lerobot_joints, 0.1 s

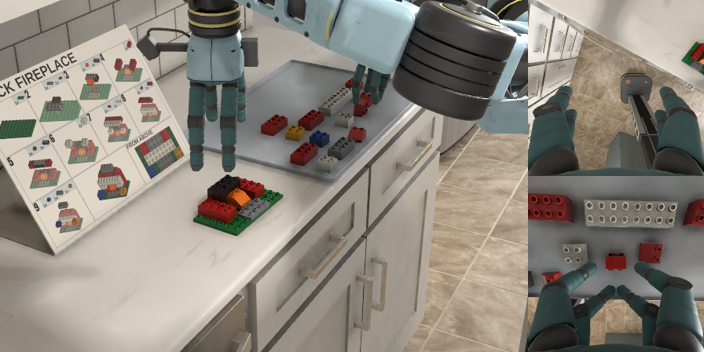R joints 84 118 -119 111 -103 52 -71, 234 -549 970, 9 -4 -99, -39 -92 0, 49, tips 19 -33 131, 19 32 131, -19 8 131, -19 -8 131. L joints 124 61 -108 102 108 -98 130, 452 289 1274, 0 0 -100, 0 -100 0, 112, tips 19 66 131, 19 -66 131, -19 -66 131, -19 66 131. Torso joints 873. Base. Camera 315 1206 1726, 8 -87 -48, -100 -8 -1
{"right_j1.pos": 83.9, "right_j2.pos": 117.9, "right_j3.pos": -118.8, "right_j4.pos": 110.6, "right_j5.pos": -102.6, "right_j6.pos": 51.7, "right_j7.pos": -70.6, "right_grip.pos": 44, "right_thumb_x.pos": 18.5, "right_thumb_y.pos": -32.7, "right_thumb_z.pos": 131.2, "right_index_x.pos": 18.6, "right_index_y.pos": 32.2, "right_index_z.pos": 131.1, "right_middle_x.pos": -18.6, "right_middle_y.pos": 8.4, "right_middle_z.pos": 130.8, "right_ring_x.pos": -18.6, "right_ring_y.pos": -8.3, "right_ring_z.pos": 130.8, "left_j1.pos": 124.0, "left_j2.pos": 61.0, "left_j3.pos": -108.0, "left_j4.pos": 102.4, "left_j5.pos": 108.3, "left_j6.pos": -98.5, "left_j7.pos": 130.3, "left_grip.pos": 100, "left_thumb_x.pos": 18.6, "left_thumb_y.pos": 66.1, "left_thumb_z.pos": 131.0, "left_index_x.pos": 18.6, "left_index_y.pos": -66.1, "left_index_z.pos": 131.0, "left_middle_x.pos": -18.6, "left_middle_y.pos": -66.1, "left_middle_z.pos": 131.0, "left_ring_x.pos": -18.6, "left_ring_y.pos": 66.1, "left_ring_z.pos": 131.0, "t1.pos": 873.0, "forward.pos": 0.0, "left.pos": 0.0, "turn_left.pos": 0.0}

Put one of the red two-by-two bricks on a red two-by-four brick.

{"right_j1.pos": 84.0, "right_j2.pos": 117.9, "right_j3.pos": -118.8, "right_j4.pos": 110.5, "right_j5.pos": -102.5, "right_j6.pos": 51.7, "right_j7.pos": -70.7, "right_grip.pos": 39, "right_thumb_x.pos": 18.5, "right_thumb_y.pos": -29.2, "right_thumb_z.pos": 131.2, "right_index_x.pos": 18.6, "right_index_y.pos": 29.2, "right_index_z.pos": 131.1, "right_middle_x.pos": -18.6, "right_middle_y.pos": 9.0, "right_middle_z.pos": 130.9, "right_ring_x.pos": -18.6, "right_ring_y.pos": -8.2, "right_ring_z.pos": 130.9, "left_j1.pos": 124.0, "left_j2.pos": 61.0, "left_j3.pos": -108.0, "left_j4.pos": 102.3, "left_j5.pos": 108.3, "left_j6.pos": -98.4, "left_j7.pos": 130.2, "left_grip.pos": 100, "left_thumb_x.pos": 18.6, "left_thumb_y.pos": 66.1, "left_thumb_z.pos": 131.0, "left_index_x.pos": 18.6, "left_index_y.pos": -66.1, "left_index_z.pos": 131.0, "left_middle_x.pos": -18.6, "left_middle_y.pos": -66.1, "left_middle_z.pos": 131.0, "left_ring_x.pos": -18.6, "left_ring_y.pos": 66.1, "left_ring_z.pos": 131.0, "t1.pos": 873.0, "forward.pos": 0.0, "left.pos": -0.1, "turn_left.pos": 0.0}
